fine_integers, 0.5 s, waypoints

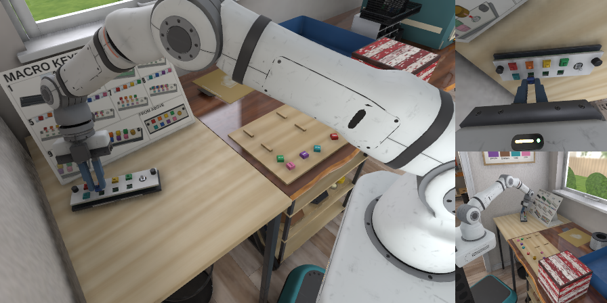R 704 150 57, -26 28 -92, -71 -71 -1, 14. Base. Camera 202 366 577, 37 -61 -70, -87 -49 -4
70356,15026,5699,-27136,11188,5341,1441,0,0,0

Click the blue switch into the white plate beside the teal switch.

70356,15026,4699,-27249,11020,5477,0,-76,-3,0
